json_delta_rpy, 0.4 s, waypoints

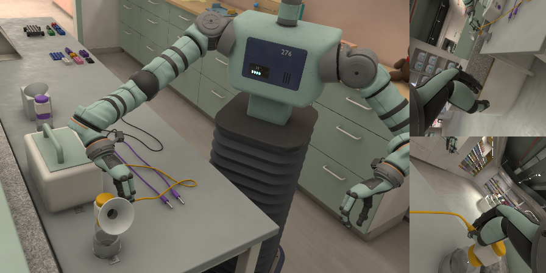R 633 -145 129, 14 28 -95, 35 89 31, 6, tips 16 31 103, 18 50 106, 4 48 105. L 431 341 151, 33 8 -94, -67 72 -18, 26, tips 13 -20 104, 18 -58 105, 3 -59 105. Base. Camera 1175 250 708, -80 -32 -51, -43 90 11

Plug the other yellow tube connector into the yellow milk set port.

{"right": {"position": {"x": 2.4, "y": -2.6, "z": -0.5}, "rotation": {"roll": -0.1, "pitch": -0.1, "yaw": -0.3}, "grip": 0.00, "thumb": {"thumb_x": 3.0, "thumb_y": 44.0, "thumb_z": -34.0}, "index": {"index_x": -2.0, "index_y": -32.8, "index_z": -20.3}, "middle": {"middle_x": 0.9, "middle_y": -21.7, "middle_z": -13.8}}, "left": {"position": {"x": 0.9, "y": -0.5, "z": -0.2}, "rotation": {"roll": 0.0, "pitch": 0.1, "yaw": 0.0}, "thumb": {"thumb_x": -0.2, "thumb_y": 0.7, "thumb_z": -0.4}, "index": {"index_x": -0.1, "index_y": 0.3, "index_z": 0.1}, "middle": {"middle_x": 0.0, "middle_y": -0.1, "middle_z": -0.2}}, "base": {"forward": -0.1, "left": 0.1, "turn_left": 0.0}}
